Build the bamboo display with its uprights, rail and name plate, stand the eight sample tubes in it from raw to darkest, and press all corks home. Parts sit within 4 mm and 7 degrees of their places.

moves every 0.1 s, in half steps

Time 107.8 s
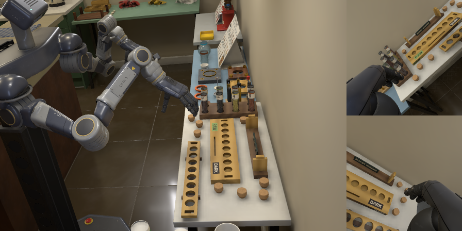C530 R489656534500600500597500478096t515488623i521606624m504606625r487607622l472604602e420641484 L442655638500600500403500522096t515512623i521394624m504394625r487393622l472396602e392665685

R498498498 L498498498
hold
Li501500500r500511501l500502501
Li502500500m501500500r500542494l502524507
Lm502500500r502564467l506554496
Li502500500r503552448l507562468
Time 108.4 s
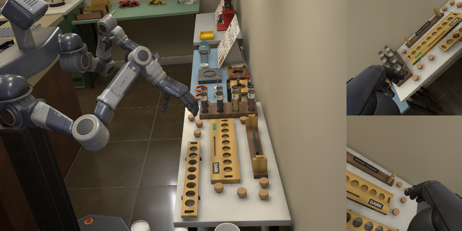C530 R489656534500600500597500478096t515488623i521606624m504606625r487607622l472604602e420641484 L442655638500600500402500522096t515512623i523395624m505394625r488436615l474421609e392664685

Lr502525453l504539454
Ll502512462
hold
Lr500499497
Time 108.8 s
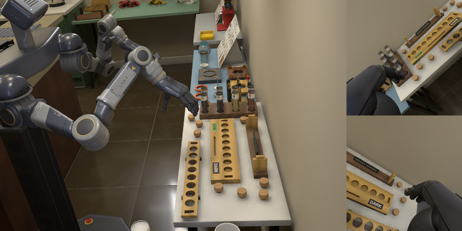C530 R489656534500600500597500478096t515488623i521606624m504606625r487607622l472604602e420641484 L442655638500600500402500522096t515512623i524395624m506394625r490460568l478461563e392664685

Lr500500498l500500498
Ri501500500r500489501l500498501 Lr500499499
Ri502500500m501500500r500458494l502476507
Rm502500500r502436467l506446496
Rm502500500r503448447l507438468
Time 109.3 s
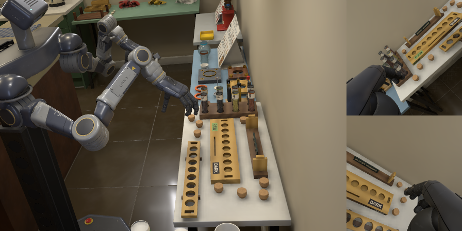C530 R489656534500600500597500478096t515488623i523605624m505606625r488564615l474579609e420641484 L442655638500600500402500522096t515512623i524395624m506394625r490460566l478461560e392664685

Ri501500500r502475456l504461454
Rl502488462
hold
Rr500501495l501500494
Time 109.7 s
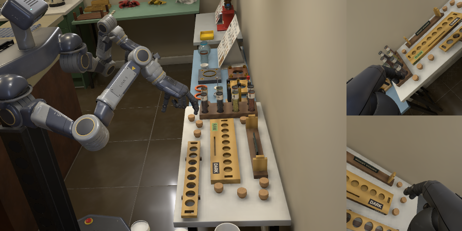C530 R489656534500600500597500478096t515488623i524605624m506606625r490539571l478539563e420641484 L442655638500600500402500522096t515512623i524395624m506394625r490460566l478461560e392664685

Rr500500498l500500498 B504501502
Rr500500498 B513504508
Rr500500498 B525509516
Rr500500498 B536513522
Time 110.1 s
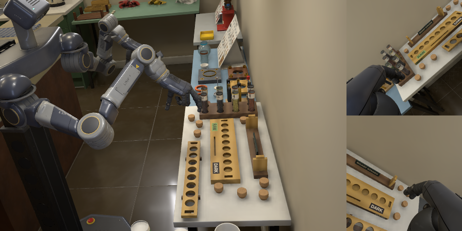C530 R494655537500600500598500480096t515488623i524605624m506606625r490540568l478539560e428641486 L445654640500600500402500520096t515512623i524395624m506394625r490460566l478461560e396664687

B543516526
Rr500501499 B547517529
B547517529
B542516527
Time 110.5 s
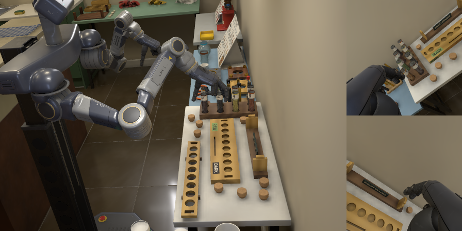C530 R520657554499600500599501489096t515488623i524605624m506606625r490540566l478539560e457641497 L462655652499600500401500511096t515512623i524395624m506394625r490460566l478461560e407664694

B535513522
B525509515
R490496496 B513504508
hold
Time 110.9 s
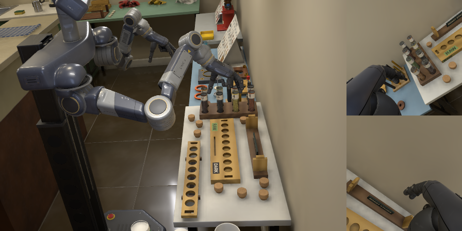C530 R533657565499600500600501494096t515488623i524605624m506606625r490540566l478539560e472641504 L470655660499600499400500506096t515512623i524395624m506394625r490460566l478461560e413664698

hold
hold
hold
hold
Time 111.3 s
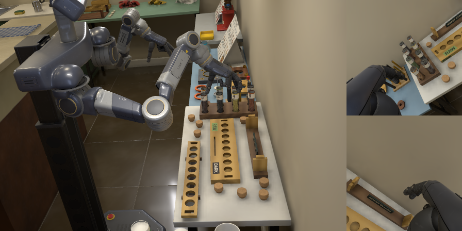C530 R531656564500600500600500493096t515488623i524605624m506606625r490540566l478539560e472641504 L468655659500600500400500506096t515512623i524395624m506394625r490460566l478461560e412664698

hold
L496498498
hold
hold
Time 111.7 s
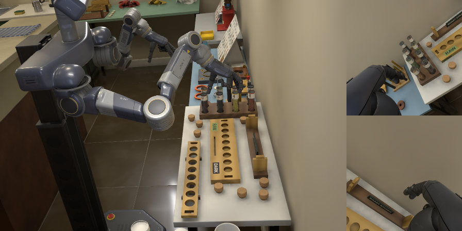C530 R532656564500600500600500494096t515488623i524605624m506606625r490540566l478539560e472641504 L469655659500600500400500506096t515512623i524395624m506394625r490460566l478461560e413664698

R500498496500498500500t500501500i500499500m500499500 L500500498t500499500i500501500m500501500
R508500484498490498500t500509501i500488501m500491500 L510506494504502492500t500491501i500512501m500509500e490504498
R517500468494480494500t500512501i500485501m500488500 L518510490510504484500t500489501i500515501m500512500e476506498
R523500456492474492500t500514501i500487500m500488500 L520514488512504480500t500485501i500513500m500512500e470508495
